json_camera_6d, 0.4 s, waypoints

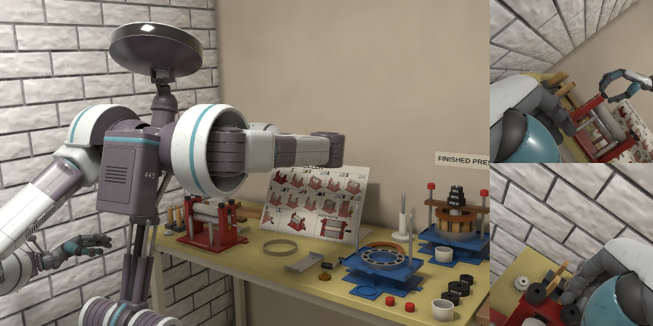R -183 115 1906, 5 98 21, -76 -10 65, 32, tips 22 34 153, 34 85 155, 10 87 155. L -493 288 1638, 100 1 -5, -5 24 -97, 60, tips 21 -18 153, 30 -98 155, 6 -98 154. Base. Camera 675, -5 -98 -20
{"right": {"position": [-0.183, 0.115, 1.906], "rotation": [-0.653, 0.191, -0.733, -0.756, -0.095, 0.648], "gripper": 0.032, "thumb": [0.022, 0.034, 0.153], "index": [0.034, 0.085, 0.155], "middle": [0.010, 0.087, 0.155]}, "left": {"position": [-0.493, 0.288, 1.638], "rotation": [-0.007, -0.970, -0.241, -0.054, 0.241, -0.969], "gripper": 0.060, "thumb": [0.021, -0.018, 0.153], "index": [0.030, -0.098, 0.155], "middle": [0.006, -0.098, 0.154]}, "base": [0.000, 0.000, 0.000]}

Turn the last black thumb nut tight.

{"right": {"position": [-0.209, 0.117, 1.910], "rotation": [-0.655, 0.188, -0.731, -0.753, -0.091, 0.652], "gripper": 0.029, "thumb": [0.021, 0.033, 0.153], "index": [0.034, 0.082, 0.155], "middle": [0.009, 0.083, 0.154]}, "left": {"position": [-0.492, 0.289, 1.639], "rotation": [-0.007, -0.971, -0.240, -0.054, 0.240, -0.969], "gripper": 0.060, "thumb": [0.022, -0.018, 0.153], "index": [0.030, -0.098, 0.155], "middle": [0.006, -0.098, 0.154]}, "base": [0.000, 0.000, -0.001]}
